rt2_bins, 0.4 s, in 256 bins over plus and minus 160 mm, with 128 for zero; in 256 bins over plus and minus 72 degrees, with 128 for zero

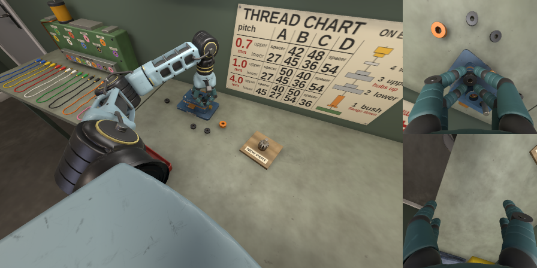R 376 -249 269, -2 0 -100, 66 75 -1, 112, tips 19 -66 131, 19 66 131, -19 66 131, -19 -66 131. L 462 419 86, 0 0 -100, -83 56 0, 11, tips 18 14 131, 19 -13 131, -19 -13 131, -19 14 131. Base. Head 47 52. Camera 104 55 514, 42 44 -79, 73 -68 0

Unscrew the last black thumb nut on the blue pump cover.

0 128 128 128 128 128 128 0 128 128 128 128 128 128 128 128 128 128 128 128 128 128 131 128 128 41 230 128 128 128 128 128 128 128 128 128 128 128 128 128 128 128 128 128
